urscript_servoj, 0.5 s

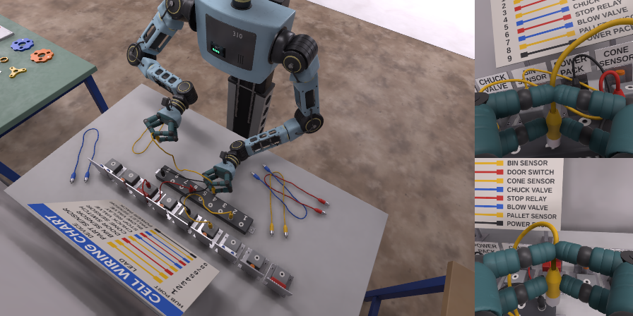R joints 30 37 -75 126 141 76 -10, 486 -64 212, 98 8 -18, 9 -100 0, 0, tips 19 -5 107, 19 7 109, -19 12 108, -19 -13 107. L joints -8 27 -41 97 81 49 14, 490 172 89, 99 4 9, 6 -96 -25, 0, tips 19 5 106, 19 -5 107, -19 -12 107, -19 12 108. Torso joints 770. Base. Camera 807 419 930, -49 -24 -84, -52 85 6
servoj([0.5282, 0.6469, -1.3036, 2.2074, 2.4610, 1.3298, -0.1662]) # right
rq_move(255) # right
set_thumb([0.019, -0.005, 0.107]) # right
set_index([0.019, 0.007, 0.109]) # right
set_middle([-0.019, 0.012, 0.108]) # right
set_ring([-0.019, -0.013, 0.107]) # right
servoj([-0.1470, 0.4778, -0.7179, 1.6944, 1.4209, 0.8599, 0.2387]) # left
rq_move(255) # left
set_thumb([0.019, 0.005, 0.106]) # left
set_index([0.019, -0.005, 0.107]) # left
set_middle([-0.019, -0.012, 0.107]) # left
set_ring([-0.019, 0.012, 0.108]) # left
set_torso([0.770])
set_base([0.000, 0.000, 0.0000])

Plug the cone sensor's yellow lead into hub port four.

servoj([0.5275, 0.6468, -1.3041, 2.2082, 2.4597, 1.3305, -0.1658]) # right
rq_move(254) # right
set_thumb([0.019, 0.003, 0.101]) # right
set_index([0.019, -0.007, 0.095]) # right
set_middle([-0.019, -0.004, 0.096]) # right
set_ring([-0.019, 0.001, 0.097]) # right
servoj([-0.0815, 0.3709, -0.6216, 1.6413, 1.6095, 0.7967, 0.3043]) # left
set_thumb([0.019, -0.002, 0.100]) # left
set_index([0.019, 0.007, 0.095]) # left
set_middle([-0.019, 0.003, 0.096]) # left
set_ring([-0.019, -0.002, 0.096]) # left
